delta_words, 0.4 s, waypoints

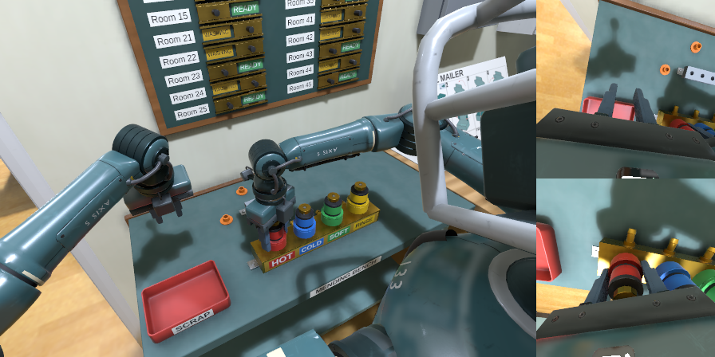R -17 487 439, 2 100 -1, 63 0 78, 53. L -235 391 429, -16 93 33, 89 0 45, 30. Base. Camera 552, -4 59 81, 100 7 0

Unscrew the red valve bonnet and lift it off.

R right 1 away 1 ccw 28 tipleft 1 open 15 L right 0 tipaway 0
